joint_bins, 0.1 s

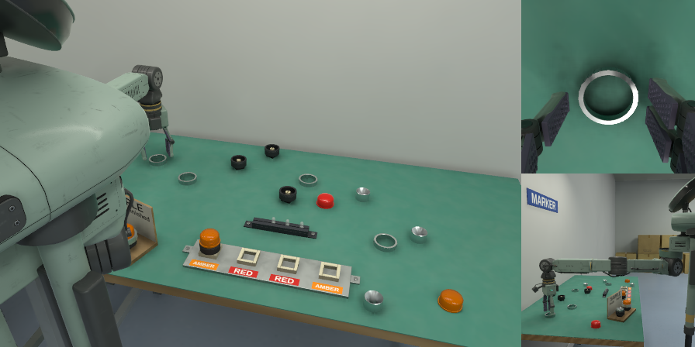R joints -56 95 97 45 81 89 -43, 800 386 35, 0 0 -100, 82 -57 0, 69. Torso joints 603. Base. Camera -114 -499 716, 74 41 -52, 49 -87 1

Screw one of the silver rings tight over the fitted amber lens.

128 127 128 127 128 127 128 146 128 128 128 128
